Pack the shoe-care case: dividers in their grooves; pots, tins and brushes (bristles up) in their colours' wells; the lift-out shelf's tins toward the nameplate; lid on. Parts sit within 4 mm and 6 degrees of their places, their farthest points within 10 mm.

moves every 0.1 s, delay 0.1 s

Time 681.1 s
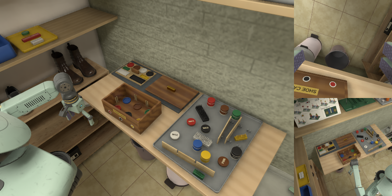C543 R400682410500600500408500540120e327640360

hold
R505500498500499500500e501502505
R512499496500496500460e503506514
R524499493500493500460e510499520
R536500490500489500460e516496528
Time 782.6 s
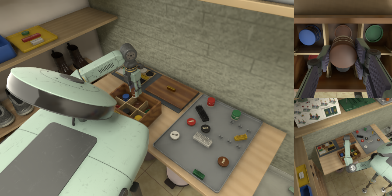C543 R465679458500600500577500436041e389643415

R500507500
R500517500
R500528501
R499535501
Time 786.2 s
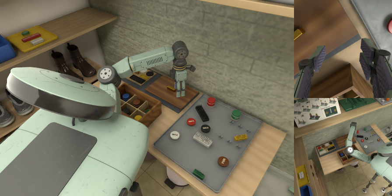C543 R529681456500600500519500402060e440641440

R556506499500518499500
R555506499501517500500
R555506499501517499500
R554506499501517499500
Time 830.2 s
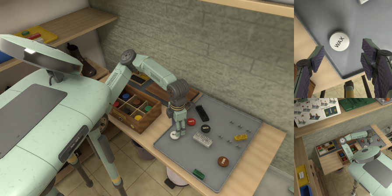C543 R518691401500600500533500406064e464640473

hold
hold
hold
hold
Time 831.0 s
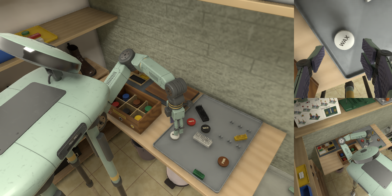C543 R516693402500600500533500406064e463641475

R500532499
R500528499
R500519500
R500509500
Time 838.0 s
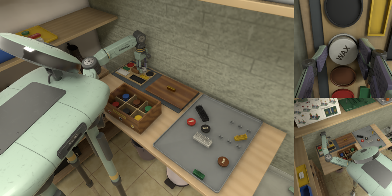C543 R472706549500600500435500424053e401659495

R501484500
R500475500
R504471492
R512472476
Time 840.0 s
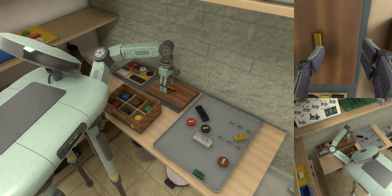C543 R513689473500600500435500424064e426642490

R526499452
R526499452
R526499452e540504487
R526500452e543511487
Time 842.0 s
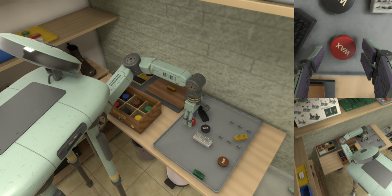C543 R540705422500600500435500424064e467647475

R500507500
hold
hold
R500500500500501500473
hold
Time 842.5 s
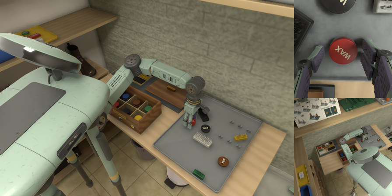C543 R540707422500600500435500424064e467649476

hold
hold
hold
hold
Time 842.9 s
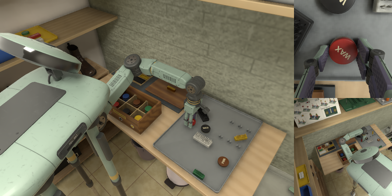C543 R540707422500600500434500425047e467649476

hold
hold
hold
hold
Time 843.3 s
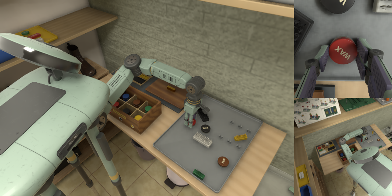C543 R540707422500600500434500425046e467649476

R500495500
R500490500
R500484500
R498480502
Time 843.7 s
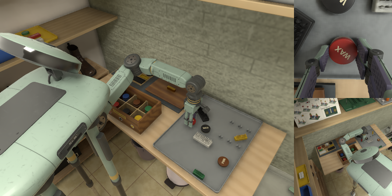C543 R540706422500600500434500425046e467648475

R491476513
R484476527
R477481538
R473490544
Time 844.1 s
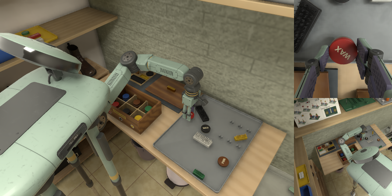C543 R537696428500600500434500425046e462644478

R471496546
R470498546
R471499545
R472499546
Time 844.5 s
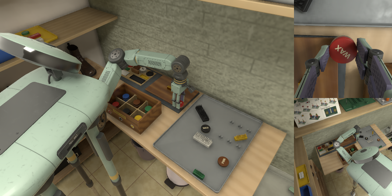C543 R525693447500600500434500425045e444644487

R472500546
R471499547
R471499547
R471499546
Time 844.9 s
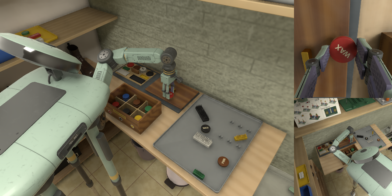C543 R512693467500600500434500425045e426647492

R471500545
R471500546
R471500547
R471499546
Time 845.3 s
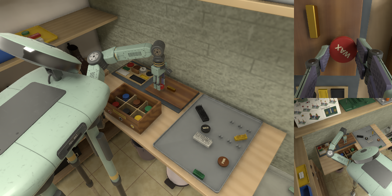C543 R500693487500600500434500425045e411650494

R472499545e473494495
R472500546e476492494
R471500547e478497495
R471500546e484504498
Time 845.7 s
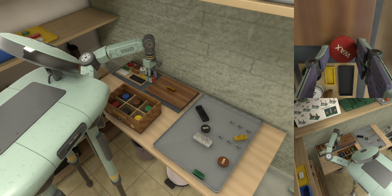C543 R487692507500600500434500425045e400650492

R472500545
R472500546
R471500547
R472500545
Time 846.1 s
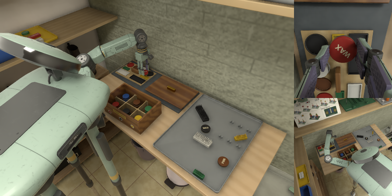C543 R475692527500600499434500425045e394652491

R471500546
R472500546
R472500546
R472500546
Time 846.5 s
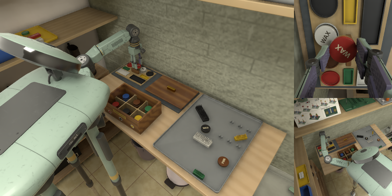C543 R462692546500600499434500425045e394653492

R472501546
R474504543
R481514532
R490523518
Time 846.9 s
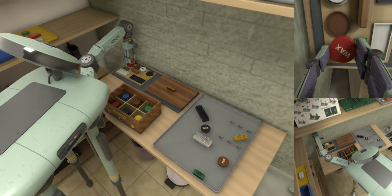C543 R450693566500600499434499425045e401654493

R497523508
R500515503
R501506500
hold
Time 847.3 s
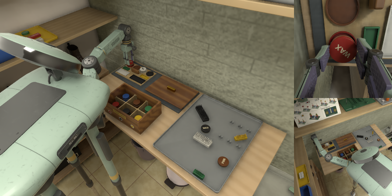C543 R447702571500600500434500425045e401658495

R501500500
hold
hold
R499503501
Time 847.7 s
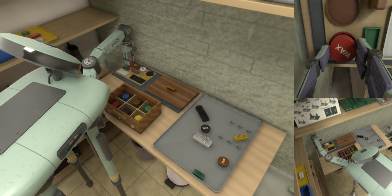C543 R447702571500600500434500425045e401658495

R498506501
R499508501
R500507501
R500505500
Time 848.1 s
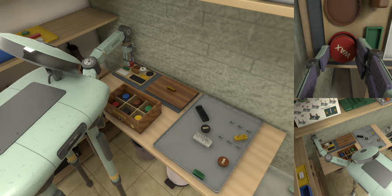C543 R447704571500600500434500425045e401659495

R500504500
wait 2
R500502500
R500501500500500500510
R500500500500500500508
hold
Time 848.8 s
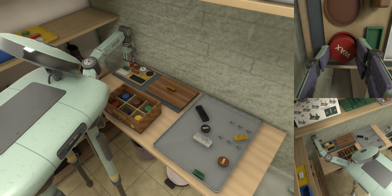C543 R447704571500600500434500425045e401659495

hold
R500498500
R500491500
R502482498
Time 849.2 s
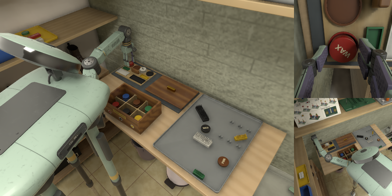C543 R447704571500600500434500425053e401659495

R510475486
R519474473500500500507
R526480462
R529489456
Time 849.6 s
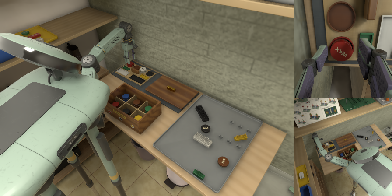C543 R451695565500600500434500425054e400655494

R532495453
R531498454
R533499452
R532499453
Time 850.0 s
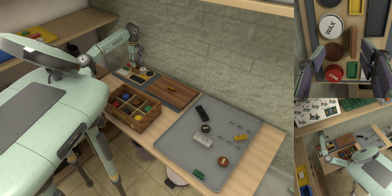C543 R464692546500600501434500425060e395652492

R532499453
R533499452
R532499453
R532499453
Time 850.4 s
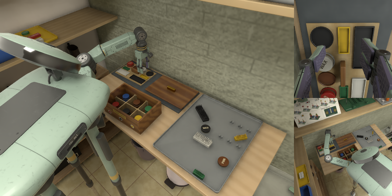C543 R477691526500600501434500425060e396650492

R533499453
R532499454
R533498452
R532498454
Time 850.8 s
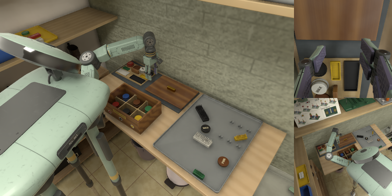C543 R491691506500600501434500425060e404648492

R532499453
R532499453
R531499454
R532499454
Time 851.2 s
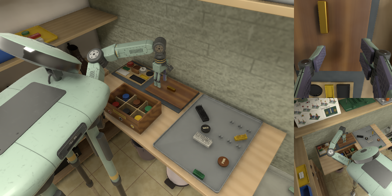C543 R505690486500600500434500425060e416645492

R532499453
R532498453
R531498454
R533499453
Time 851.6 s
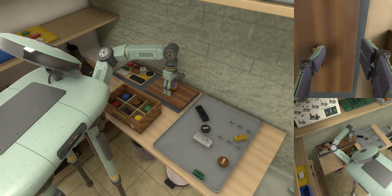C543 R518689466500600500434500425060e432641489

R533499453
R531499454
R532498453500500499500
R532499454e543507479
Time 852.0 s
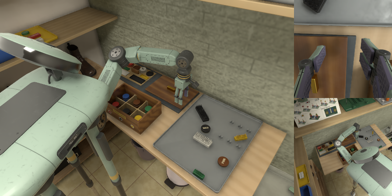C543 R532689446499600500434500425060e450639481

R532498453e546514477
R531499455e542510473
R531499454
R530502455
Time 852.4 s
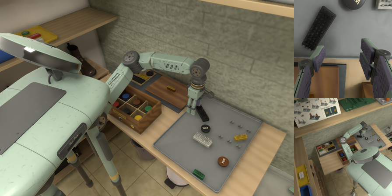C543 R546688426499600500434500425060e469642471

R525511464
R517521476
R508521489
R503515497
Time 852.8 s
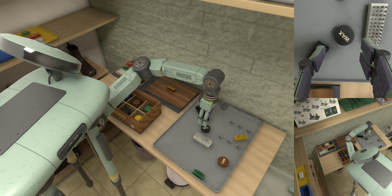C543 R557693411499600500434500425060e482645459

hold
hold
hold
R499506500
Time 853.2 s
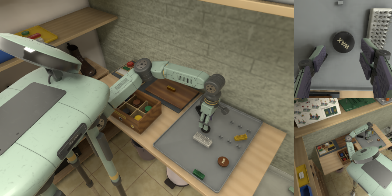C543 R557697410500600500434500425060e482646459

R499513500
R500519500
R500522501
R500519501
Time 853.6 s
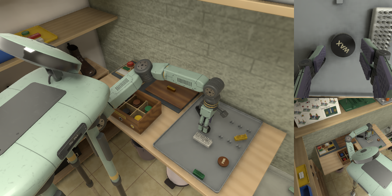C543 R557702410500600500434500425060e482648460

R500514500
R500507500
R500502500
hold
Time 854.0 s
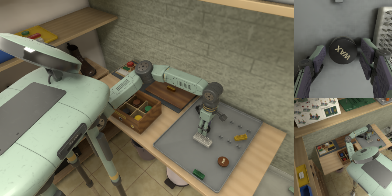C543 R557708410500600500434500425060e483651461

R500500500500500500477
hold
R500500500
hold
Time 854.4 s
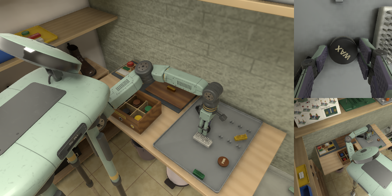C543 R557708410500600500434500425050e483651462

hold
hold
hold
hold
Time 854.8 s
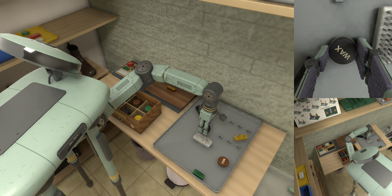C543 R557708410500600500434500425046e483651462

hold
hold
R500493500
R500486500
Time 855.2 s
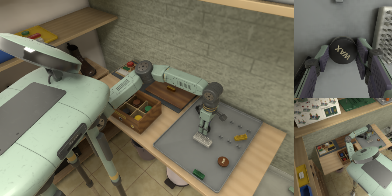C543 R557707410500600500434500425046e483651462

R500476500
R498471502
R491470516
R483473531
